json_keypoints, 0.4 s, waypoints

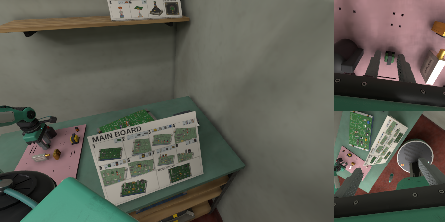R 460 76 1499, 8 18 -98, -4 -98 -19, 110. L 262 820 811, -1 1 -100, -73 -68 0, 31. Base. Camera 129 43 1443, 68 35 -65, 45 -89 0
{"right": {"points": [450.2, 54.2, 1616.1, 462.1, 139.9, 1510.6, 457.3, 12.3, 1486.5]}, "left": {"points": [263.2, 819.1, 930.7, 243.5, 802.3, 810.8, 281.3, 837.2, 810.7]}, "base": [0.0, 0.0, 0.000]}

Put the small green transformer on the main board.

{"right": {"points": [449.8, 53.9, 1616.3, 461.7, 139.6, 1510.8, 457.0, 12.0, 1486.6]}, "left": {"points": [262.4, 818.5, 929.2, 251.3, 809.5, 809.2, 272.2, 828.8, 809.2]}}
